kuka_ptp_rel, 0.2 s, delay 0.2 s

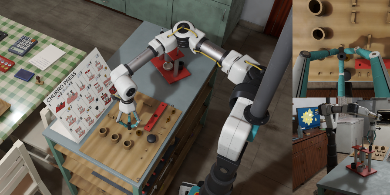R joints 94 19 -108 86 -85 73 6, 510 25 95, 0 0 -100, -50 -86 0, 16, tips 0 -14 199, 13 7 200, -13 8 199. Torso joints 464. Base. Camera -22 767 1461, 31 -54 -78, -87 -50 0

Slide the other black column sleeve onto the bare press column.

PTP_REL {A1 2.41, A2 6.29, A3 -0.06, A4 3.60, A5 0.76, A6 1.54, A7 -2.96}
GRIP(1.3)
